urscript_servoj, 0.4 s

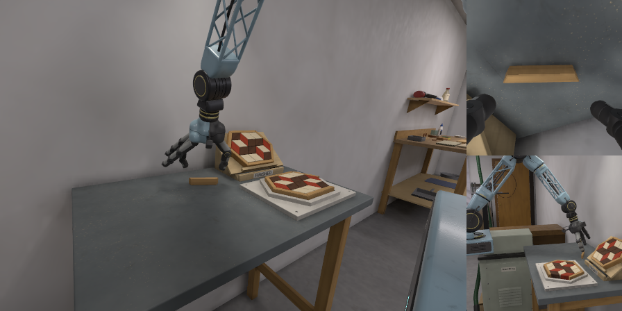R joints -4 34 -12 111 -5 18 -54, 760 -101 78, 31 -17 -94, 59 81 5, 106, tips 0 -66 176, 30 125 156, 0 63 178, -30 125 157. Torso joints 507. Base. Camera 183 343 295, 68 -69 -24, -70 -71 7
servoj([-0.0783, 0.5862, -0.2120, 1.9292, -0.0821, 0.3065, -0.9349])
rq_move(77)
set_thumb([0.000, -0.066, 0.176])
set_index([0.030, 0.125, 0.156])
set_middle([0.000, 0.063, 0.178])
set_ring([-0.030, 0.125, 0.157])
set_torso([0.507])
set_base([0.000, 0.000, 0.0000])

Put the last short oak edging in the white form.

servoj([-0.0749, 0.6095, -0.2279, 1.8847, 0.0630, 0.3931, -0.7459])
rq_move(122)
set_thumb([0.000, -0.055, 0.176])
set_middle([0.000, 0.045, 0.176])
